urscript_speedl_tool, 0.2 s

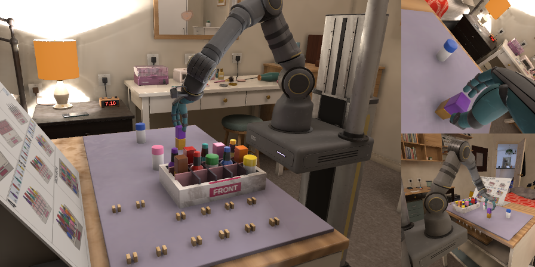R -56 291 943, 0 100 0, -47 0 88, 40, tips 13 13 105, 18 66 105, 4 66 105. Base. Camera 377, 1 32 95, 100 -2 0

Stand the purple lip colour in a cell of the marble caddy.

speedl(in_tool([0.000, 0.000, 0.002, 0.00, 0.00, 0.00]), a=5)
rq_move(127)
set_thumb([0.000, 0.000, 0.000])
set_index([0.000, 0.000, 0.000])
set_middle([0.000, 0.000, 0.000])
set_base([0.000, 0.000, 0.00])
